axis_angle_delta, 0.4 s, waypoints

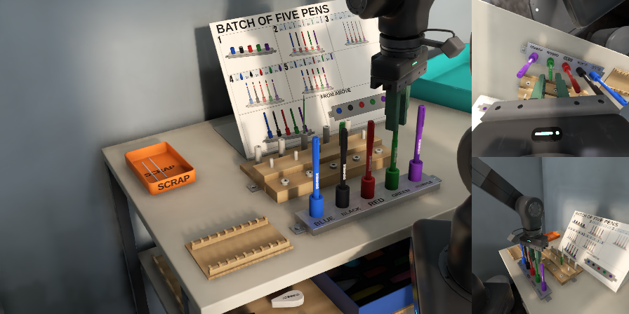R 197 -254 149, 0 0 -100, 48 88 0, 20. Camera 257 629 550, 22 -85 -47, -97 -21 -7

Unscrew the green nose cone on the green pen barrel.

position: 0.0 0.0 0.0; gripper: 0.7
